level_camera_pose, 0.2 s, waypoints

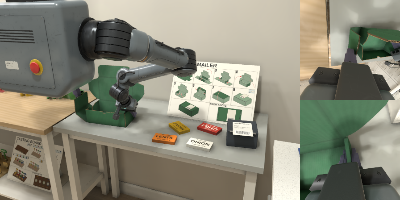R -108 584 1290, 21 78 59, 94 0 -34, 14. L -389 509 1359, 29 95 -10, 87 -31 -39, 0. Base. Camera 616, -1 37 93, 100 3 0
R473646573521578559594500466014 L403627590529595490587469461000 B500500500

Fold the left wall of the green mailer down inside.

R473647572521577561594500467013 L406626588532594489589466470000
